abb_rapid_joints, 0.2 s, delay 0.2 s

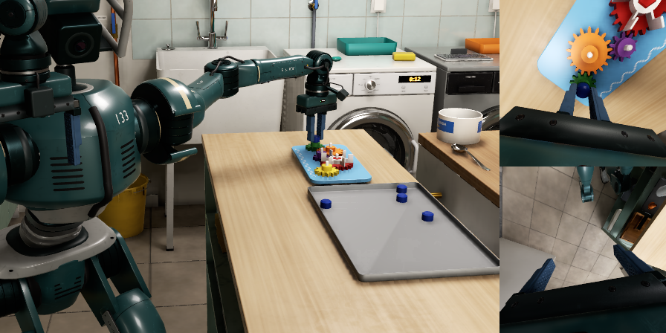R joints 157 45 -121 103 -44 102 -131, 350 -226 294, 0 0 -100, 0 100 0, 110. L joints 80 124 -83 49 -86 93 -81, -43 793 53, -1 0 -100, -12 -99 0, 23. Torso joints 264. Base. Camera 1223 -627 603, -70 64 -32, 68 74 0
T_ROB_R: MoveAbsJ [156.8,45.4,-121.1,102.7,-43.7,101.8,-130.6], vmax, fine, tool0;
T_ROB_R: g_MoveTo 110.0;
T_ROB_L: MoveAbsJ [80.4,123.5,-83.3,48.8,-85.7,92.5,-81.2], vmax, fine, tool0;
T_ROB_L: g_MoveTo 23.4;
Set_torso [263.9];
Set_base [0.0,0.0,0.0];

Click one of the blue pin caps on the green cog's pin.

T_ROB_R: MoveAbsJ [156.7,45.4,-121.1,102.7,-43.7,101.8,-130.6], vmax, fine, tool0;
T_ROB_L: MoveAbsJ [80.3,123.5,-83.1,48.6,-85.6,92.8,-81.2], vmax, fine, tool0;
T_ROB_L: g_MoveTo 39.3;
Set_base [-0.1,0.0,0.0];
